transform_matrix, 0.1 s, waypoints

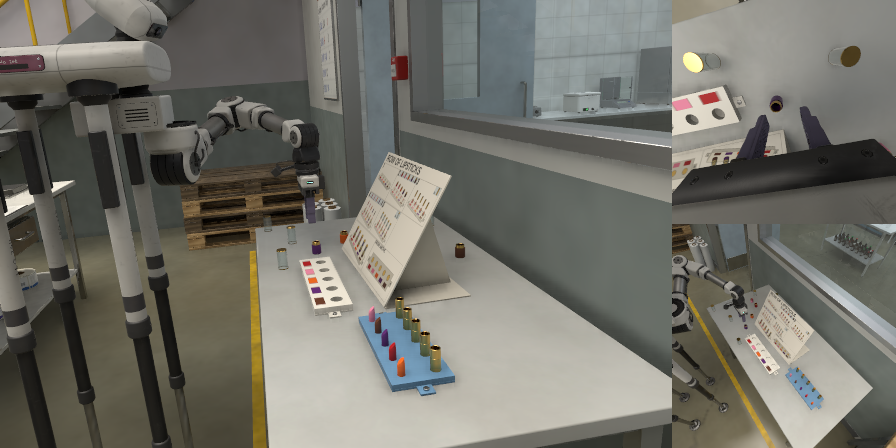R 579 9 103, -1 0 -100, 0 100 0, 44. Base. Camera 436 -1405 459, 14 95 -26, 98 -17 -7
matrix: -1.000 0.000 -0.008 0.579 0.000 1.000 0.000 0.009 0.008 0.000 -1.000 0.103; gripper: 0.044
base: 0.000 0.000 0.000

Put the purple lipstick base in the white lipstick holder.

matrix: -1.000 0.000 0.000 0.588 0.000 1.000 0.000 -0.009 0.000 0.000 -1.000 0.062; gripper: 0.043
base: 0.001 0.000 0.000
